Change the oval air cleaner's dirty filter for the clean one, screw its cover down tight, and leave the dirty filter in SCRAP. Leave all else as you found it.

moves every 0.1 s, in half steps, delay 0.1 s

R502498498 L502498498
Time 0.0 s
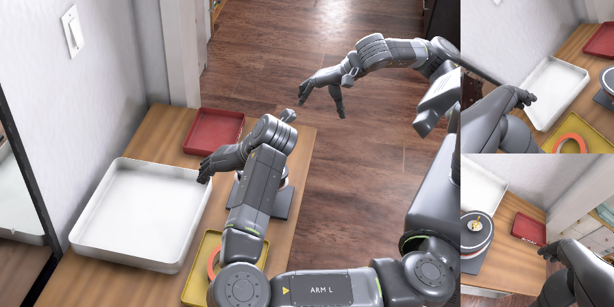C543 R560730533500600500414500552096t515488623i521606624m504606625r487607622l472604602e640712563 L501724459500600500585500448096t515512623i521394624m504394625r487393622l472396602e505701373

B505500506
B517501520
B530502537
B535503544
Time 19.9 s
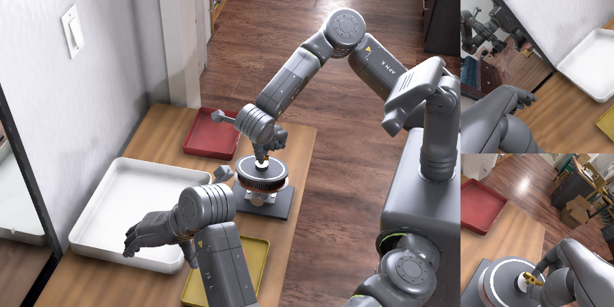C543 R521749508500600500540500591004t515532624i516558625m507544566r490540559l479540553e566673531 L470714404500600500591500459096t515512623i521394624m504394625r487393622l472396602e517706331

R523484547500496500500r500501499l500501499
R534500571
R543518590500494500500e556506561
R549532599500494500500e563512566
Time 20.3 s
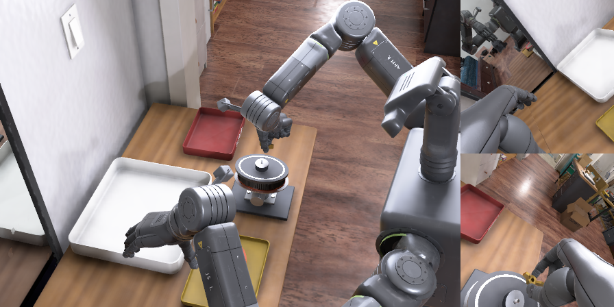C543 R525747518500600500539500592004t515532624i516557625m507544565r490541558l478541553e572671537 L470714404500600500591500459096t515512623i521394624m504394625r487393622l472396602e517706331

R550540603500494500500e565520565
R550546603500494500500r500501500e567528565
R549550601500494500500t501507498i501493498e568530559
R549554599502494500500t501509497i501491497m500501499r500501499l500500499e567538557
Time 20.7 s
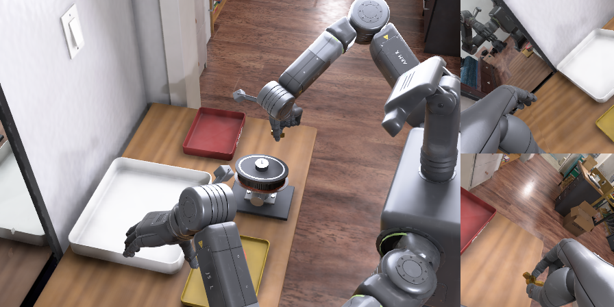C543 R534755537500600499534500594004t515532624i516557625m507544565r490542558l478541552e585675550 L470714404500600500591500459096t515512623i521394624m504394625r487393622l472396602e518706331

R547558597502494502500t501507498i501493498m500501498r500501498e571564562
R545562598502492502500t501508497i501491497e579584567
R544568594500492500500t502510497i502490496e576590557
R543572590500494500500t501508498i501491497e571582544
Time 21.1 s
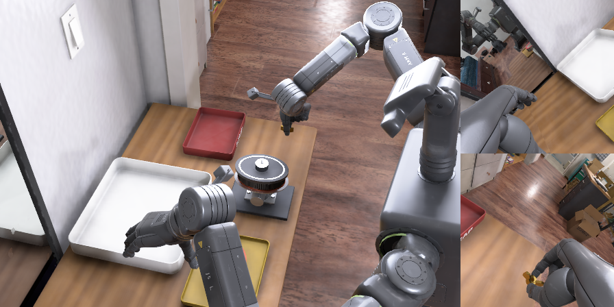C543 R543767556500600500530500595004t515533624i516557625m507545563r490543556l478541552e598686562 L470714404500600500591500459096t515512623i521394624m504394625r487393622l472396602e517706331

R539578576500494500500t501510498i501490497e561580531 Le498502502
R532580561t501511497i502489497l500501499e545578522
R519570539502496502500t501513496i502487496e527560513
R512558520i502486495
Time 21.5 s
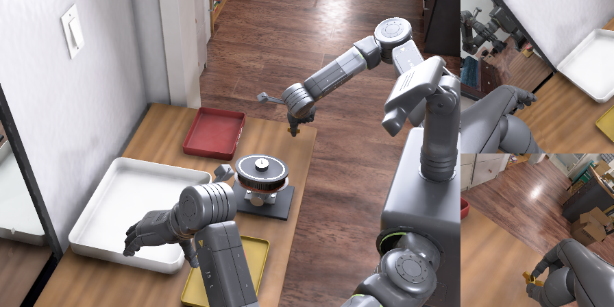C543 R549782570501600499527500596003t515533624i516557626m507545563r490543556l478542551e610702569 L471714405500600500591500459096t515512623i521394624m504394625r487393622l472396602e517706331

R503536504t502514496i503485495
R500514500t501510497i502490496m500500499
Rt501506499i501493498
Rm500500501r500500501l501499501
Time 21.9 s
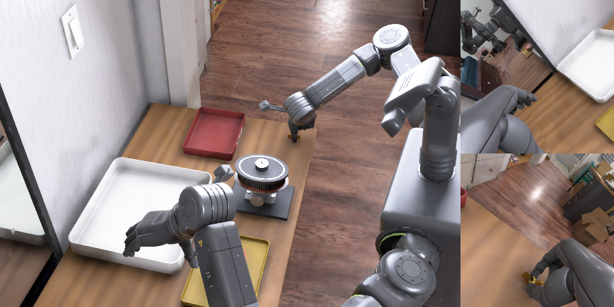C543 R550788571500600500526500597003t515533624i517557626m507545563r490543556l478542551e611707570 L470714405500600500591500459096t515512623i521394624m504394625r487393622l472396602e517706332

hold
Ri501493498m500499502l501499502
hold
R500498498
hold
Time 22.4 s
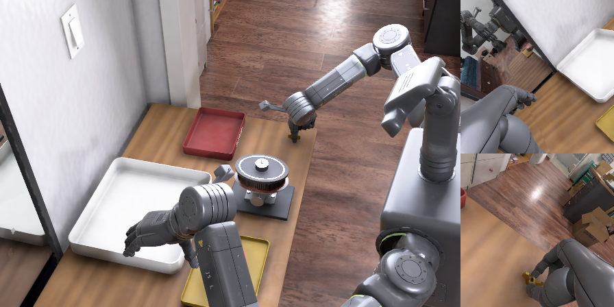C543 R550788571500600500526500597003t515532625i516557626m507544564r490543557l479541552e611707570 L471714405500600500591500459096t515512623i521394624m504394625r487393622l472396602e517706332

hold
hold
R502496498t500504499i500496499
R502494498t500499500i500499500
Ri500501500
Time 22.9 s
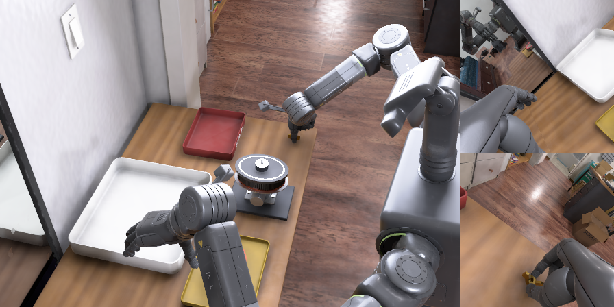C543 R550788571500600500526500597004t515532625i516557626m507544565r490543557l479541553e611707569 L471714405500600500591500459096t515512623i521394624m504394625r487393622l472396602e517706332

R502492500t500498500i500501500
R502480500t500498500i500502500
R502464500t500497500i499503500
R499446492t500493500i499510500m500499503r500499502l500499502
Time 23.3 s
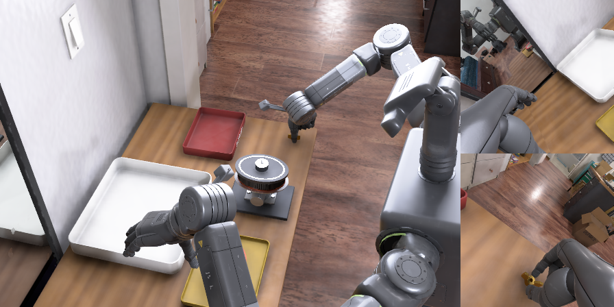C543 R550787571500600500526500597007t515530625i516559626m507544565r490543557l479541553e611706569 L471714405500600500591500459096t515512623i521394624m504394625r487393622l472396602e517706332

R495432483t500489499i499514499m500498504r500497504l501498503
R482422461t500487499i500515499m499500507r500498504l501498503
R473416442t500493500l501498503
R465418423m500501505r500500502l500500502
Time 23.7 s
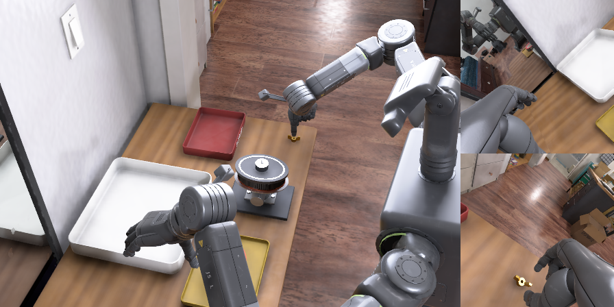C543 R548775568500600500526500597024t515519624i515573625m507543569r490540561l479539555e612703569 L471714405500600500591500459096t515512623i521394624m504394625r487393622l472396602e517706332

R462422416r500500502l500500502e437456479
R461430410r500500502e429452470
R458434406r500500502l500500502e425430459
R458440404r500500502e423416445
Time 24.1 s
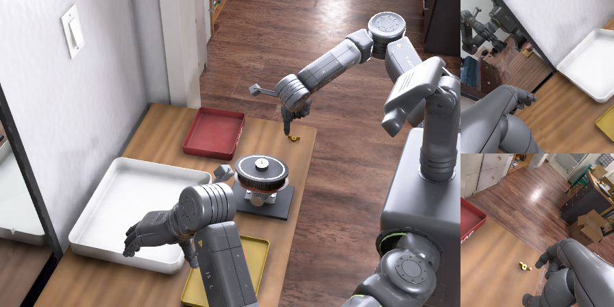C543 R541761553500600501526499597029t515516625i515577625m507544574r490540563l479538558e601695565 L470714405500600500591500459096t515512623i521394624m504394625r487393622l472396602e517706331

R455442402e424422439
R455446401498498500500r500500501e423428427
R455452399e427438424
R455462399e429438414
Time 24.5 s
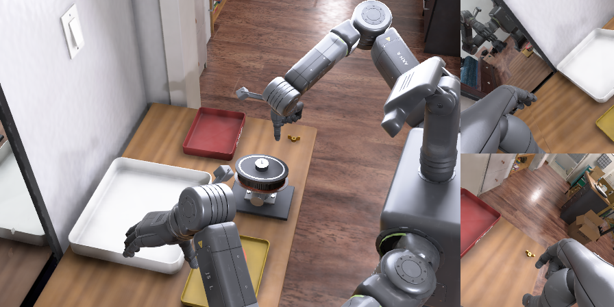C543 R532750534500600501525499597029t515516625i515577625m507544574r490540565l479538559e586680554 L470714404500600500591500459096t515512623i521394624m504394625r487393622l472396602e517706331

R457472400e431456415
R461488410
R468504425
R479520453
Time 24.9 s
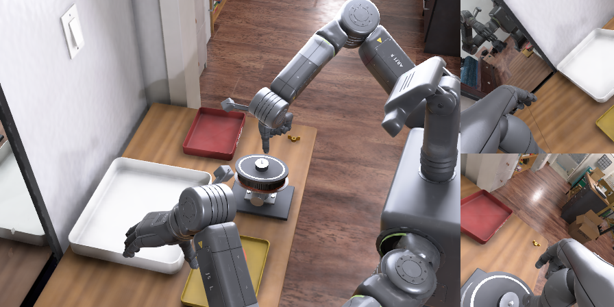C543 R524744515500600500525500597029t515516625i515577625m507544574r490540566l479538559e573671538 L470714404500600500591500459096t515512623i521394624m504394625r487393622l472396602e517706331

R489526476
R499518492
R502508500500500500500
hold
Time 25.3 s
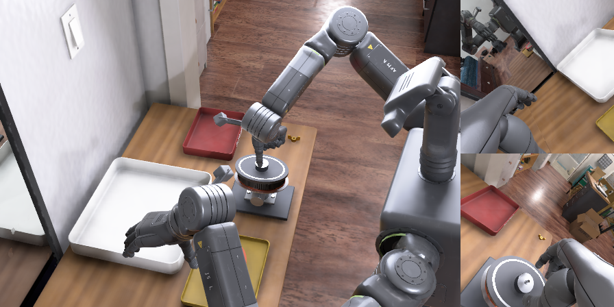C543 R521749508500600500525500597029t515516625i515577625m507544574r490540566l479538559e567673534 L470714404500600500591500459096t515512623i521394624m504394625r487393622l472396602e517706332

R502498502
hold
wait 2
R505498503
hold
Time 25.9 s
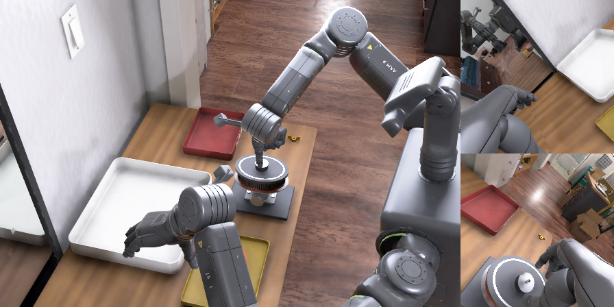C543 R521749508500600500525500597029t515516625i515577625m507544574r490540566l479538559e567674533 L470714404500600500591500459096t515512623i521394624m504394625r487393622l472396602e517706331

hold
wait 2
Rt500494501i500508500m499501505r500500502
Rt499477500i501526496m498510522r499501515l501499504
Rt500460491i504540489m497544539r497522541l499507529
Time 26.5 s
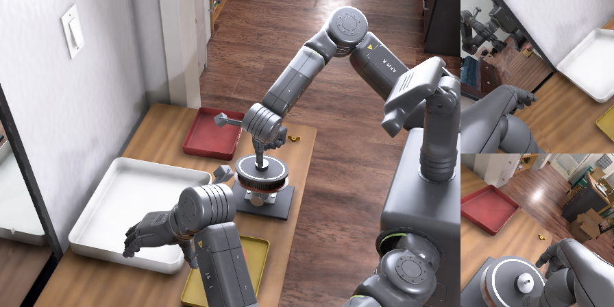C543 R521749508500600500525500597036t515512625i515583625m506544578r490540567l479538560e567673534 L470714404500600500591500459096t515512623i521394624m504394625r487393622l472396602e517706331

Rt500458483i505537486m498577529r495564544l494541545
Rt500471482i505524487m500574508r496587519l488578524
Ri503514491r500566496l491577493
Rt501495495l496542482
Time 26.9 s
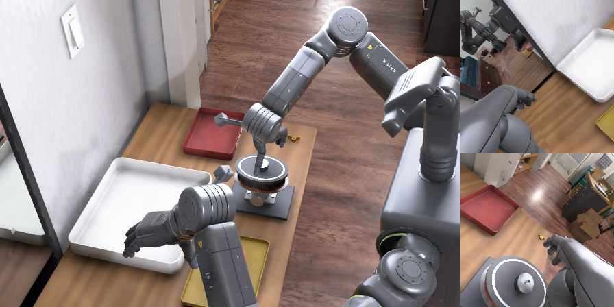C543 R521749508500600500525500597096t514466609i521625610m504623612r485614613l470597603e567673534 L470714404500600500591500459096t515512623i521394624m504394625r487393622l472396602e517706331

Rt501499498i500503498r502508495l501515487
Rt501503503i500497503m500498503r501499502l503499502
R502500500t500509508i500490508m500491508r500492508l503492508
R502504502t500511509i500487510m500488510r500489509l502491509
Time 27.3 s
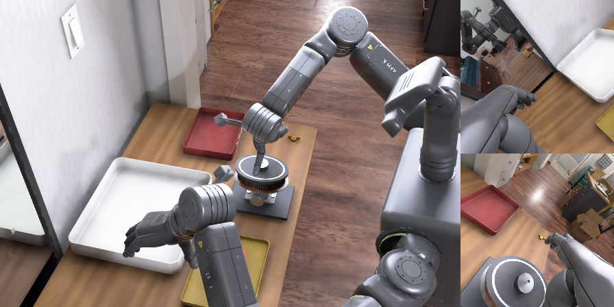C543 R521749508500600500525500597096t515466608i521628609m504629610r488628606l470621588e567673534 L470714404500600500591500459096t515512623i521394624m504394625r487393622l472396602e517706331

R502508502t500510507i500487509m500487509r500488509l501490509
R502510502t500507504i500487508m500487508r500487508l500489508
R502512500t500505503i500488507m500487507r500488507l500490507
R502512500t500504502i500489505m500488504r500488504l500491506
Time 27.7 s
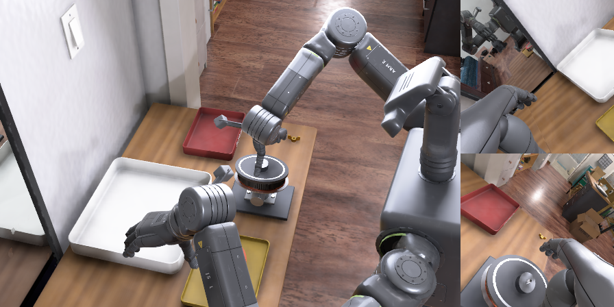C543 R521750508500600500525500597096t515478617i521611621m504612622r488612618l472607601e567674534 L470714404500600500591500459096t515512623i521394624m504394625r487393622l472396602e517706331

R502512502t500505503i500488503m500488502r500489502l501492504
R502512502t500507504i500490501m500489500r500490501l501493504
R502512502t500508504i500491500m500488500r500488500l500493503
R502512502t500510503i500489500m500488500r500488500l500491503
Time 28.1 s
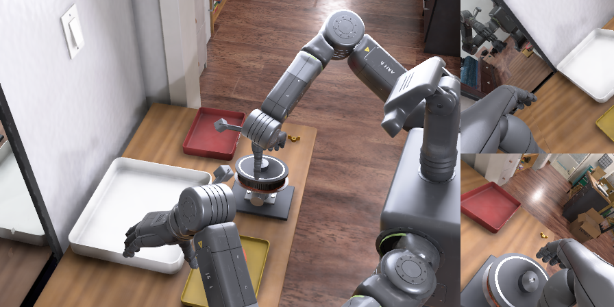C543 R521753508500600500525500597096t515485622i521596625m504596625r488598622l473596607e566676534 L470714404500600500591500459096t515512623i521394624m504394625r487393622l472396602e517706331

R502512502t500511502i500487500m500488500r500488500l500491502
R502510502t500509501i500487500m500488500r500488500l500489501
R502508500t500511500i500487500m500488500r500488500l500488500
R502506500t500513500i500488500m500488500r500488500l500488500
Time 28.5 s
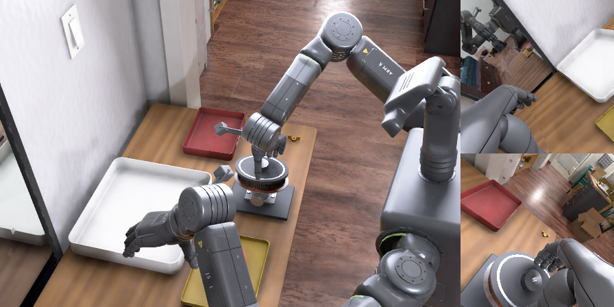C543 R521756508500600500525500597068t515498624i521581625m504581625r488582621l473582609e565677534 L470714404500600500591500459096t515512623i521394624m504394625r487393622l472396602e517706331

Rt500512500i500488500m500488500r500488500l500488500
Rt500513500i500488500m500488500r500488500l500489500
Rt500512500i500495500m500495500r500495500l500495500
Rt500512500i500502500m500495500r500495500l500496500
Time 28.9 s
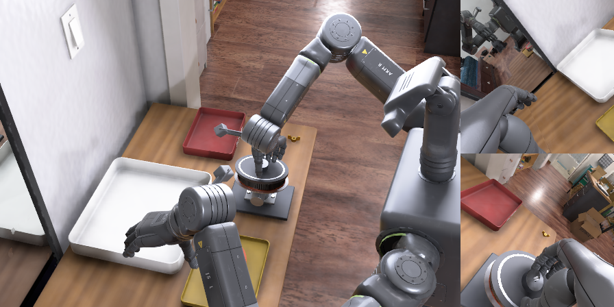C543 R521756508500600500525500597038t515514624i521567626m504566625r488567622l472567609e565678534 L470714404500600500591500459096t515512623i521394624m504394625r487393622l472396602e517706331

Rt500512500m500501500r500497500
Rt500512500m500501500r500497500
Rt500503499i500495499m500497499r500496500l500497500
Rt500509497i500489498m500492497
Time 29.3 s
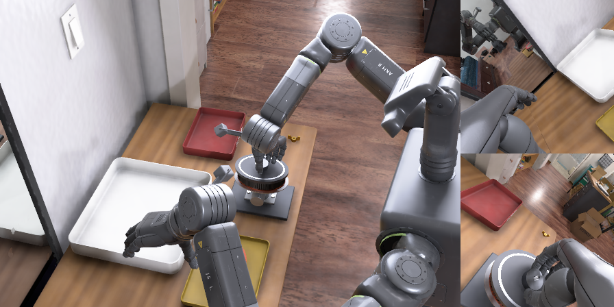C543 R521756508500600500525500597030t515525625i521571626m504568626r488563622l472565609e565678534 L470714404500600500591500459096t515512623i521394624m504394625r487393622l472396602e517706331

Rt501511496i499487497m500490497
Rt501513497i499491498m500493498
Rt501515497i499491498r500498500l500498500
Rm500494498
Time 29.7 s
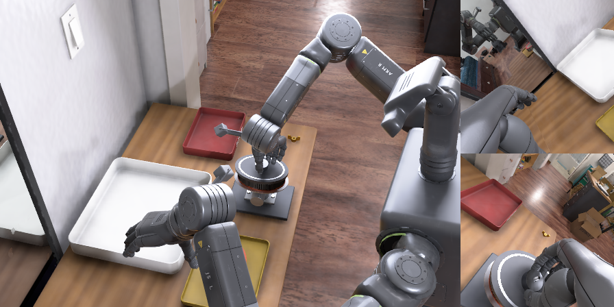C543 R521757508500600500525500597027t515523624i521567625m504564625r488560622l472562609e565678534 L470714404500600500591500459096t515512623i521394624m504394625r487393622l472396602e517706331

Ri500490498
R502488502
R504472501
R502456502
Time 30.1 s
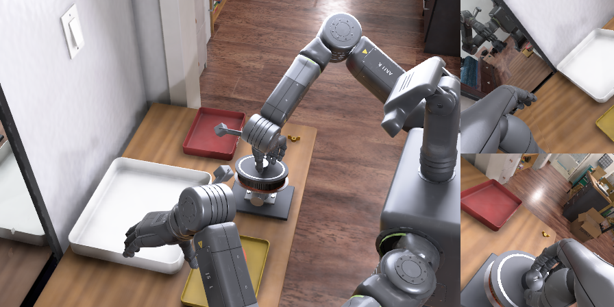C543 R521756508500600500525500597027t515524624i521567626m503564625r488559622l472561609e565677534 L470714404500600500591500459096t515512623i521394624m504394625r487393622l472396602e517706331

R504444501e517470495
R503436506
R505432515500498500500t501517496i499489497m501494498e531462502
R511444539500496500500t501520495i499488497m501493498e542458508
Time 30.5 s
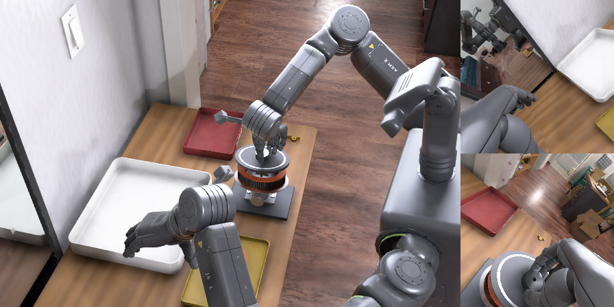C543 R521745509500600500525500597027t515523624i521567626m503564625r488559622l472561609e568672534 L470714404500600500591500459096t515512623i521394624m504394625r487393622l472396602e517706331

R519462568500494500500t502522494i499486496e556466526
R523492593500492500500e560490548
R526518609500492500500m501492497e559518566
R527544613500492500500t501521494e555542575
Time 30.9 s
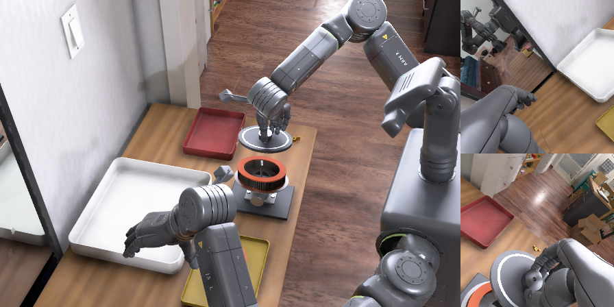C543 R524740522500600500521500598026t515524624i521567626m504564626r488559622l472561609e578667539 L471714404500600500591500459096t515512623i521394624m504394625r487393622l472396602e517706331

R526564607500492500500e548552570
R524578597500492500500e539552558
R522590583500492500500e532560553
R517600570500492502500e522580551
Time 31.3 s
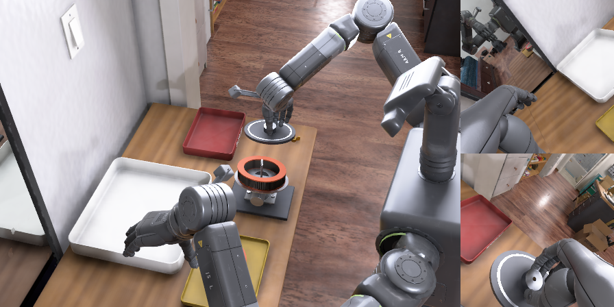C543 R528753542501600499515500599026t515524624i521567626m504564626r488559622l472561609e587675552 L470714405500600500591500459096t515512623i521394624m504394625r487393622l472396602e517706331

R515610558502490502500e517588548
R512612543502490502500e509594539 Le498502502
R509606527500492500500e501586526 Le502492500
R505588513e497574517
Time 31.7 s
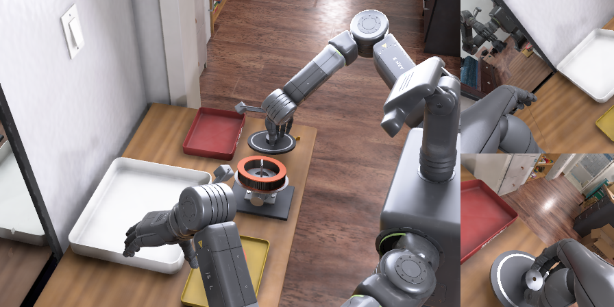C543 R530774552500600500509500600026t515524624i521567626m504564626r488559622l472561609e591691561 L470714405500600500591500459096t515512623i521394624m504394625r487393622l472396602e517706331

R503568506500498502500e494560509
R502542502
hold
hold
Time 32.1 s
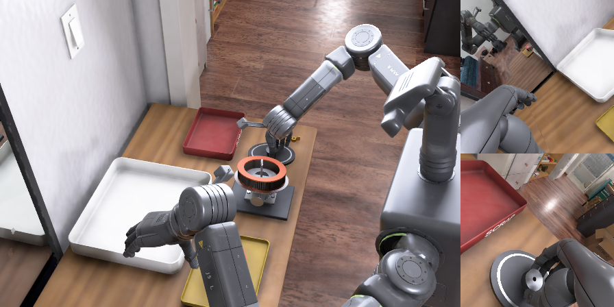C543 R531786554500600500508500600026t515524624i521567626m504564626r488559622l472561609e590703563 L471714404500600500591500459096t515512623i521394624m504394625r487393622l472396602e517706331

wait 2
Rt501511498i500493498m500496499
R502496502t500501500i500499500m500499500
R502494502t500499500i500501500m500501500r500501500l500501500
R502492502t500499500i500502500m500502500r500502500l500502500
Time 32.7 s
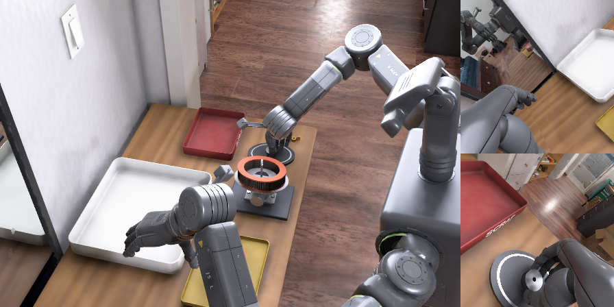C543 R531786553500600500508500600029t515522625i522567626m504564626r488559622l472561609e590703563 L470714404500600500591500459096t515512623i521394624m504394625r487393622l472396602e517706331

R502478500t500499500i500502500m500503500r500503500l500503500
R502458500t500498500i500503500m500503500r500504500l500504500
R501432496500502500500t500493500i500508500m500510500r500513500l500512500
R501412492500506500500t500489499i499512499m500515499r500520500l500516500
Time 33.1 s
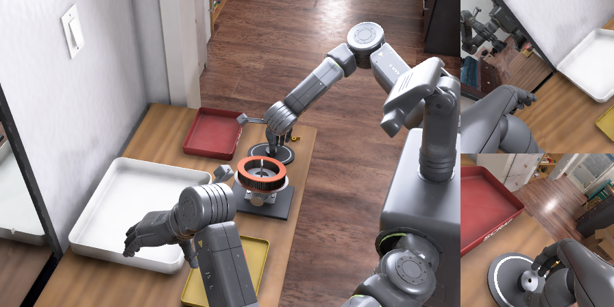C543 R531781553500600500508500600034t515520625i522571626m504568626r488563622l472565609e591702563 L470714404500600500591500459096t515512623i521394624m504394625r487393622l472396602e517706331

R496394480500508500500t500485499i499515499m500517499r500518500l498522500
R494386469500508498500t500484500i500516500m500517500r500519500l500520498
R491386449500508498500t500483500i500516500m500517500r500518500l501517496e481442475
R485396432500508500500t500483499i500515500m500517500r500519500l502513494e466432461
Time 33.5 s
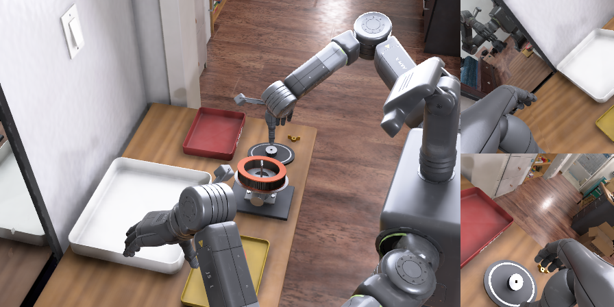C543 R530761549500600500513500599073t515502624i521590626m504589626r488588622l471591609e593694562 L471714404500600500591500459096t515512623i521394624m504394625r487393622l472396602e517706331

R482416412500508500500t500483496i500516497m500517498r500519498l501511494e451420444
R479438398500508500500t500484493i500516493m500517494r500517495l500514491e438422428
R477466388500508500500t502484491i500516491m500515493r500512494l499517488e429444426
R476492384500508500500t499484489i500517489m500514491r500517489l498518486e424458419
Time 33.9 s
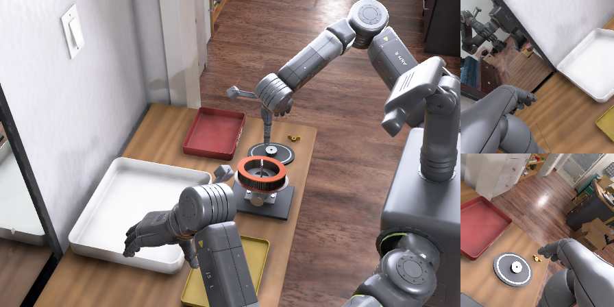C543 R526746532500600500518500598096t515481619i521609623m504611622r488612619l473605602e585679553 L470714404500600500591500459096t515512623i521394624m504394625r487393622l472396602e518705331

R478522392498508498500t499489492i500515490m500512491r500513491e424476421
R481538408498508500500i500510492m500508494r500509493e430494430
R488544437498506500500t500499499i500504496l499504495
R495536460
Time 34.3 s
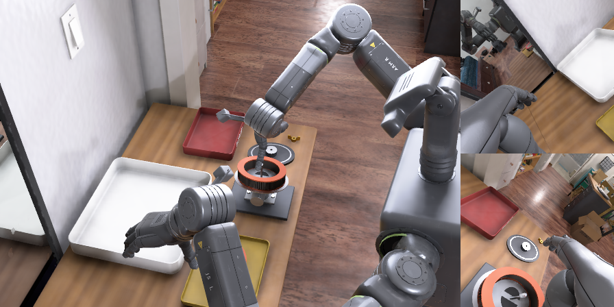C543 R521751512500600500523500597096t515467610i521626612m504625612r487626609l471620590e570674538 L470714404500600500591500459096t515512623i521394624m504394625r487393622l472396602e518705331

R499520484i500499499
hold
R502500500
hold
hold
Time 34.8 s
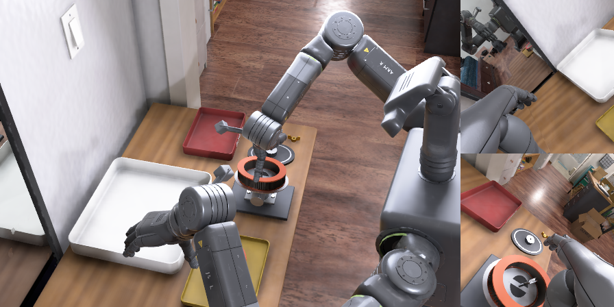C543 R521755509500600500524500597096t515468610i521625611m504626612r487627608l471620590e566676534 L470714404500600500591500459096t515512623i521394624m504394625r487393622l472396602e518705331

R502498502
Rt500503502i500498502m500497502r500498502l501496504
R502504502t500508506i500493506m500492507r500492506l501491508
R502510502t500512508i500489509m500488509r500488509l500488510
